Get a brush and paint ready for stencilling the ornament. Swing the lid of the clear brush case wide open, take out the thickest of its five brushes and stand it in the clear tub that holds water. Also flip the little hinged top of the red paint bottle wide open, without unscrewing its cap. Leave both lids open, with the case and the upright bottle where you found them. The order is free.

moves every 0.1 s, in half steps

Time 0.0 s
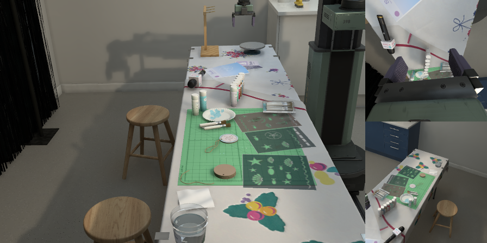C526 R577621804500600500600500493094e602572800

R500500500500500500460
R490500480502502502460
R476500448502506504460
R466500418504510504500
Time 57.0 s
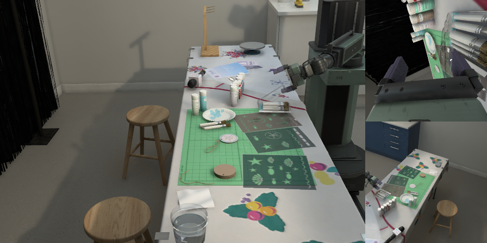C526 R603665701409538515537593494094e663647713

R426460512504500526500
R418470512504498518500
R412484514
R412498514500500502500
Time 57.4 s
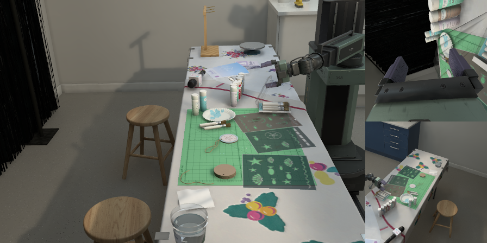C526 R585659704404525515525597496094e649647714

R422508512500500496500
R434516510498500490500
R446520510498500488500
R462518508498500490500
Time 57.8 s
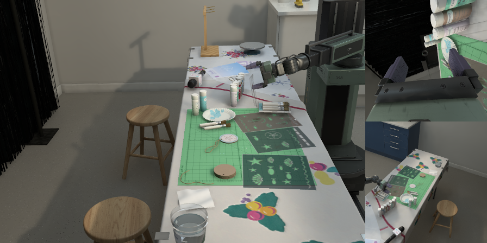C526 R570662706406531515531595495094e635647714

R500504500500500498500
R530494494500500504500
R526494496500500504500
R508498498
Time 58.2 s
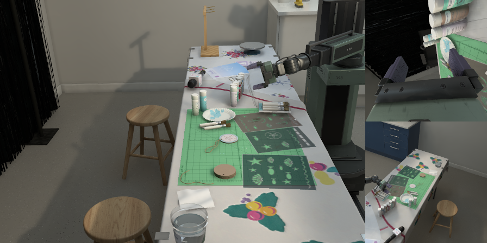C526 R572662706406531515530595495094e637647714

hold
hold
hold
hold
R534510496488506496460
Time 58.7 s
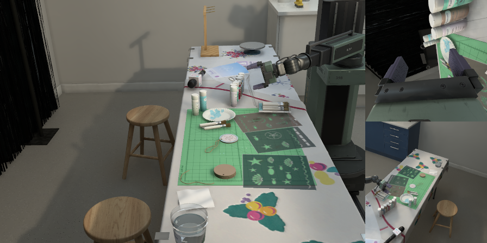C526 R573662706406531515531595494094e637647714

R562520494474512492460
R552532500458520488460
R528544504444530484500
R516548504438536482460
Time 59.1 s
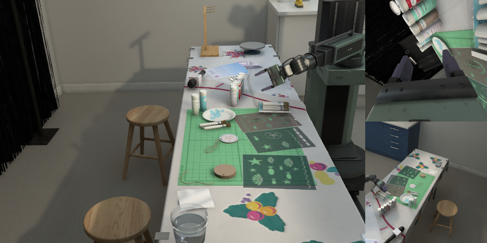C526 R583670706413547518535582455061e644647714

R514548502438538480460
R514546502440540480500
R516544500440542480500
R518544496442544480500
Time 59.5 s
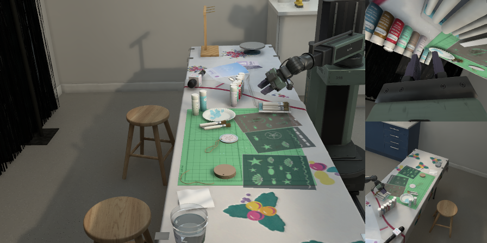C526 R586679706427567516523546414028e641647714

R520542492446546478500
R524540490448548476500
R526536488452548476500
R520526488462540480500
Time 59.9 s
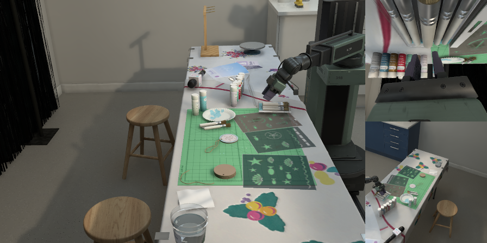C526 R591687704444582512497512401028e638647714

R514518492474528486500
R508510496486516492500
hold
hold
hold
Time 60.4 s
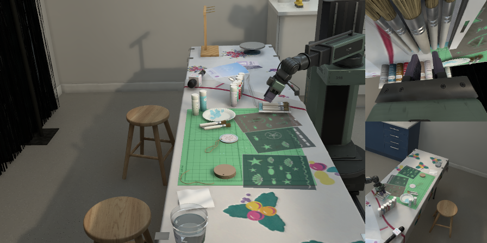C526 R593689703451587508483500401028e636647714

R494512500498502486500
R490522500494506470500
R492522500494504470500
R498516500496500474500
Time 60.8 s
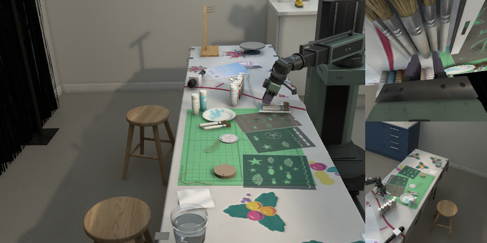C526 R592693703466594507481500402028e628647714

R500514500496500474500
R498512500494500474500
R500508500494500476500
R500506500496500476500
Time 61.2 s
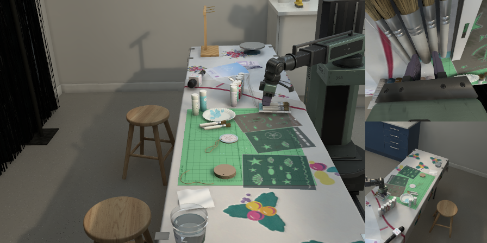C526 R592695703482598503481500402028e620647715

R500504500496500476500
R498502500496500478500
R498500500496500486500
hold
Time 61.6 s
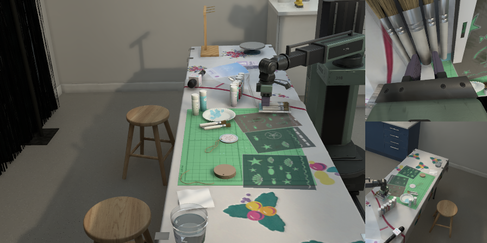C526 R591696703500600500481500402028e613647716

hold
R500500500500500500494
hold
hold
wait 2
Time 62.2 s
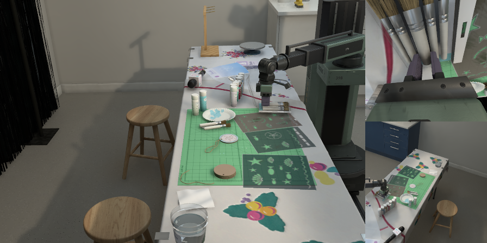C526 R591696703500600500481500402022e613647716

R500500500500500500495
hold
hold
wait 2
R500496500
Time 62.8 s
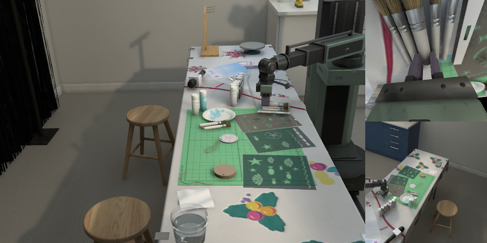C526 R591696703500600500481500402020e613647716

R500484500e500484498
R502470500e500470498
R502456500e500462498
R500446500e500456498
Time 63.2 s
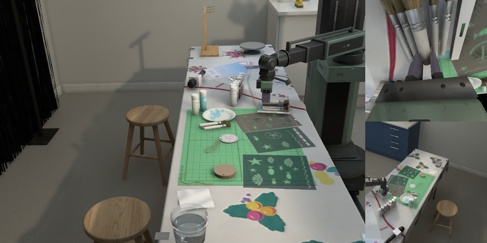C526 R592690703500600500481500402020e613641716

R498444500e498456498
R500444500e498458498
R500444500e500458498
R500444500e500458498
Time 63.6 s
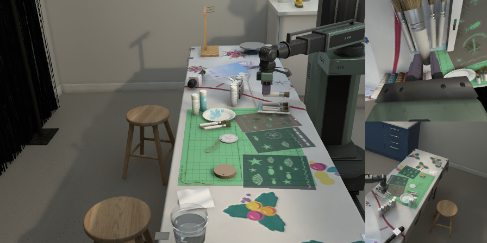C526 R592680703500600500481500402020e613631716

R500444500e500458498
R500448500e500458498
R500458500e500460498
R500476500
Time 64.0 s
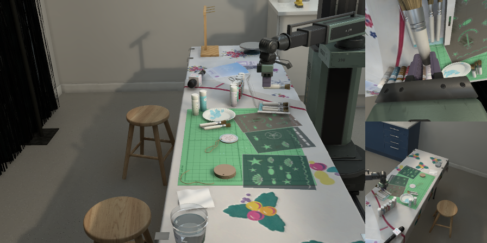C526 R592670703500600500481500402020e613621716

hold
hold
R500502500 B501500500
B504500500
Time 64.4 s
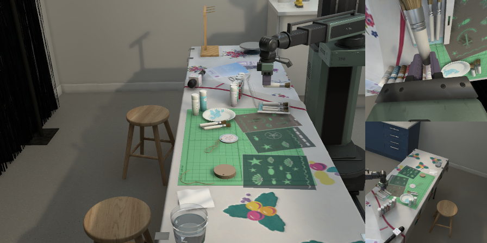C526 R592669703500600500481500402020e613621716

B510500500
B517500500
B523500500
B529500500
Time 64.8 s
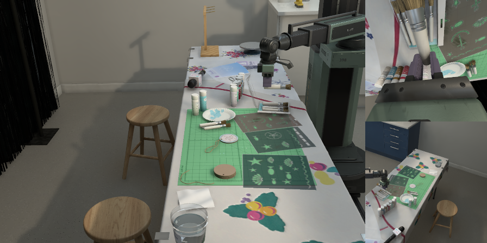C526 R591669696500600499481499402020e612621709

B535500500
B540500500
B545500501
B550500501
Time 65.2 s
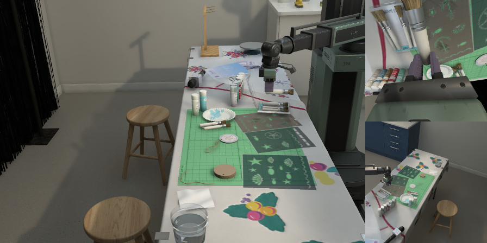C526 R590669678500600499481499402020e611621691

B555500500
B558500500
B562500500
B565500500
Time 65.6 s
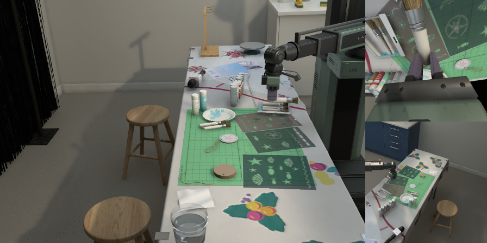C526 R588669652500600499481499402020e610621666

B567500500
B569500500
B570500500
B571500500
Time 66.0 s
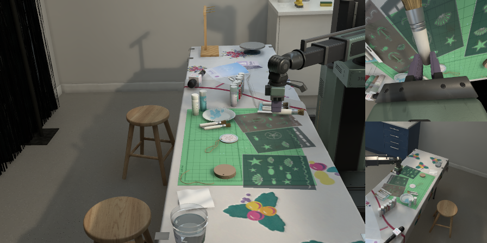C526 R586669622500600500481500402020e608621635

B571500500
B571500500
B570500501
B569500501
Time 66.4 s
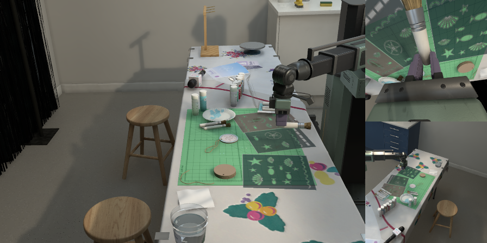C526 R585669594500600500481500402020e606621603

B567500500
B564499500
B561499500
B558500500
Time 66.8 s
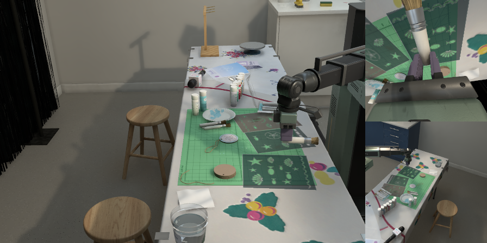C526 R582669561500600500481500402020e604621574

B554500500
B549500500
B544500500
B539500500
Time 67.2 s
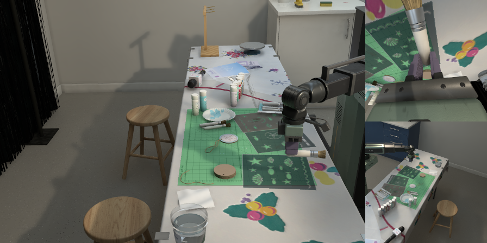C526 R581669539500600500481500402020e602621552

B533500500
B528500500
B522500500
B516500500
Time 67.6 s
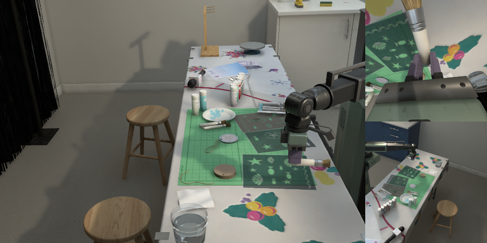C526 R580669527500600500481500402020e601621539

B509500500
hold
hold
hold
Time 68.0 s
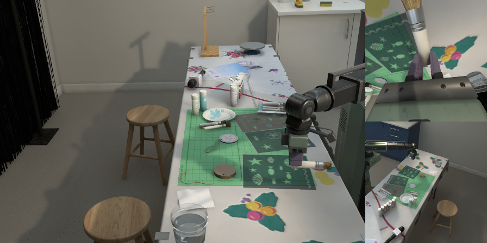C526 R580669523500600500481500402020e601621537

hold
R494500496
R468500482496494508500
R438498464490486518500
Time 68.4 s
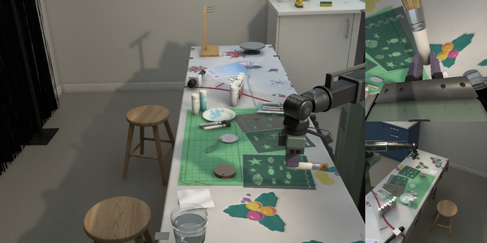C526 R575669521496600497485497401020e599621536

R414496450486482524500
R398492441486480528500
R392488437486478530500
R394484437488478532500
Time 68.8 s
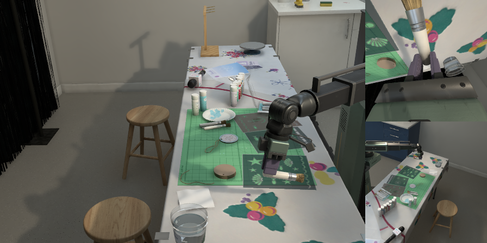C526 R553667508477596485502485401020e587621529

R394480439488478534500
R392478439488480536500
R392474441490480536500
R394470441492480536500
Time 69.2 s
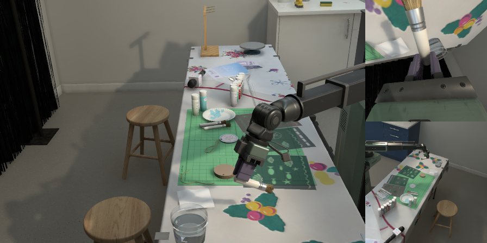C526 R530662494456586473522481404020e574621522

R396466443492482538500
R396462443494482540500
R396458445494482540500
R396456445496484540500
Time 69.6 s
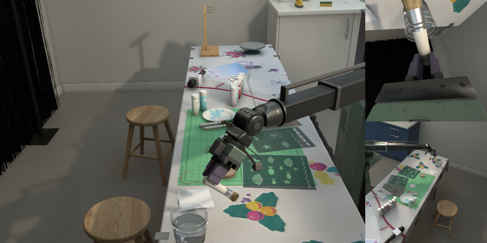C526 R507654482439569462540486409020e560621514

R398452447498486542500
R404450450498486542500
R422456460498488536500
R444466472498492526500
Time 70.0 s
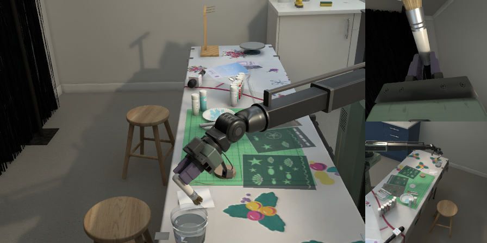C526 R490646473427552456550497413020e547621507

R472480488498496516500
R490492498
hold
R500500500
hold
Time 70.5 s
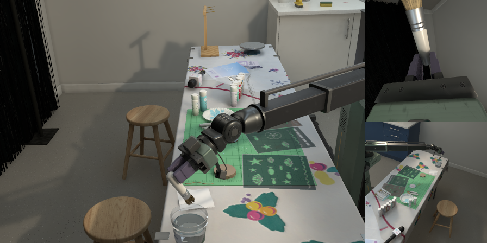C526 R486643471424547454552499414020e544621506

R500508500e502508498
R500522500e500522498
R500536500e500536498
R500548500e498542498
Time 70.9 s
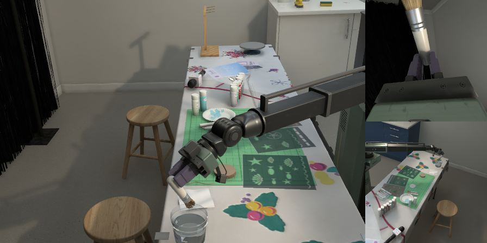C526 R486648471424546454552499414020e544625506

R500558500e496544496
R500556500e498544498
R500552500e500542498
R500550500e500542498
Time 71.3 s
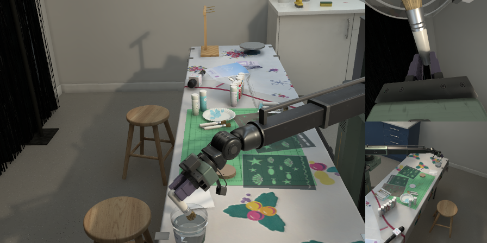C526 R486659471425548455552499414020e544635506

R500550500e500542498
R500550500e500542498
R500548500e500542498
R500544500e502542500
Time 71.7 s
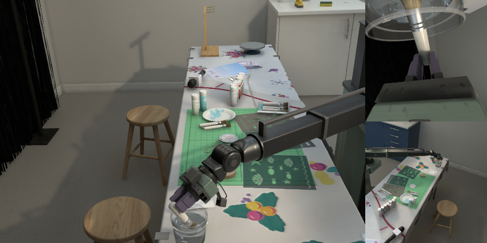C526 R486669471425548454552499414020e544645506

R500534500e504540500
R500518500
hold
hold
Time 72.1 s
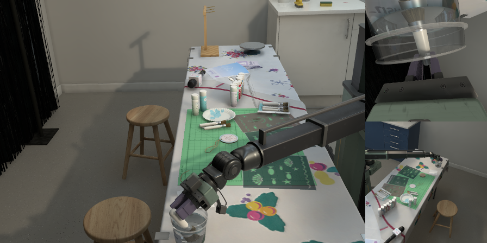C526 R486673471424547454552499414020e544650506

hold
hold
R500502500500500500510
hold
